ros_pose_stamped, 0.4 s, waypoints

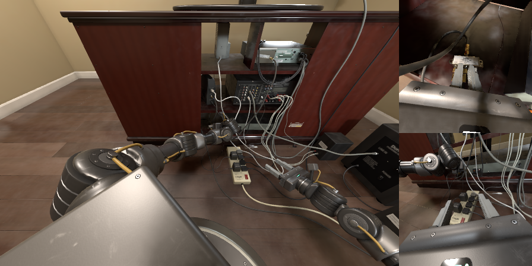R 614 73 97, 32 92 -24, 94 -33 0, 60. L 710 498 25, 28 75 -61, 87 -46 -17, 13. Head 45 41. Camera 110 59 616, 53 53 -66, 70 -71 0
right_pose: {position: {x: 0.6136, y: 0.0731, z: 0.0965}, orientation: {x: -0.642, y: -0.457, z: -0.503, w: 0.356}}
right_gripper: {position: 0.0596}
left_pose: {position: {x: 0.7104, y: 0.4978, z: 0.0252}, orientation: {x: -0.787, y: -0.428, z: -0.335, w: 0.292}}
left_gripper: {position: 0.0127}
head: {pan: 0.780, tilt: 0.722}

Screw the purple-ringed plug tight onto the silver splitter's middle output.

right_pose: {position: {x: 0.6135, y: 0.0733, z: 0.0966}, orientation: {x: -0.642, y: -0.457, z: -0.503, w: 0.356}}
left_pose: {position: {x: 0.7106, y: 0.4967, z: 0.0264}, orientation: {x: -0.790, y: -0.418, z: -0.324, w: 0.309}}
left_gripper: {position: 0.0125}
head: {pan: 0.782, tilt: 0.721}
